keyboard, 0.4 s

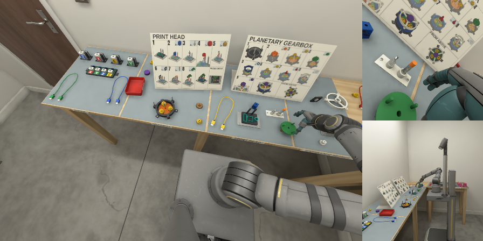R 568 608 304, 0 100 0, 36 0 93, 81, tips 12 -13 102, 18 91 103, 4 91 104. Base. Camera 686, 0 89 47, 100 0 0

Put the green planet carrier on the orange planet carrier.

> a1 f8 w1 e1
